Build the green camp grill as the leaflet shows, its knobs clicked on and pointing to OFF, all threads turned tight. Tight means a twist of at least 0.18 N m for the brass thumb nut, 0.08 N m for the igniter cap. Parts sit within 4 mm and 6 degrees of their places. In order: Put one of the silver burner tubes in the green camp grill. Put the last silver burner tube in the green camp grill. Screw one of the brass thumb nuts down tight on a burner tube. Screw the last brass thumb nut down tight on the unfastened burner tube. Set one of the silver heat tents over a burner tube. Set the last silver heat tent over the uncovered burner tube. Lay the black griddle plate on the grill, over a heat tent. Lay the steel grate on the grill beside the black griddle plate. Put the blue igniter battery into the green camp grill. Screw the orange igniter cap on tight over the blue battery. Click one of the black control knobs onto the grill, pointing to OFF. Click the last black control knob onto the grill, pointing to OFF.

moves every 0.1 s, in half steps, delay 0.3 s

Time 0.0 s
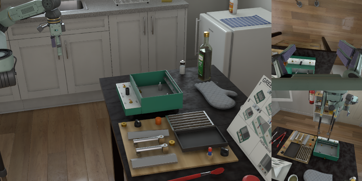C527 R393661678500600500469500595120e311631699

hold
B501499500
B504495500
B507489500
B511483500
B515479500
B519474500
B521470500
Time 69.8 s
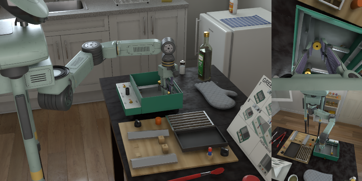C527 R530713657499600500407499463023e440656651

R500500497499614499500
R500500497499612499500
R499500499499612499500
R499500499499608499500
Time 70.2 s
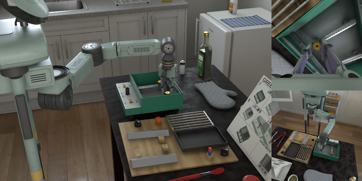C527 R530713657499600500411499545023e440657651

R500500500499570499500
R500498500499526499500
hold
hold
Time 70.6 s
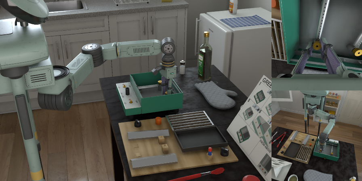C527 R529713657499600501471499596023e440658652

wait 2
R500500500499494499511
R500500500499482499500
R500500500500446500500
R500500500500408500500
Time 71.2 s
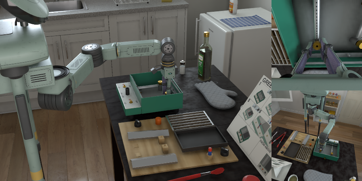C527 R529713657500600501482499598023e440658652

R500500500500390500500
R500500503499388501500
R501498501499388501500e504500499
R500500500500386500500
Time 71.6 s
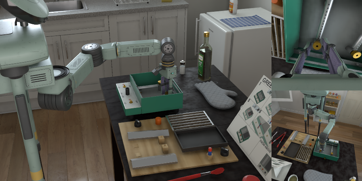C527 R530713656500600501447500585034e439657652

R500500500500386500500
R501498501500388500500
R501500501500386500500
R500502500500386500500
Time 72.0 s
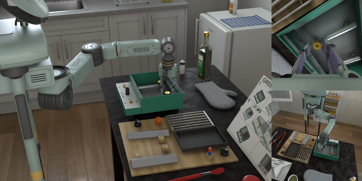C527 R530713657500600500402500518034e440657652

R500500500500386500500
R500498500500388500500
R500500500500388500500
R500500500499386501500
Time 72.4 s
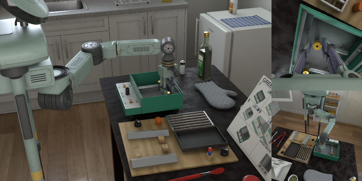C527 R530713657500600500421500439034e440655651

R500500500499388501500
R500500500500386500500e497496500
R500500500500388500500
R500500500500386500500
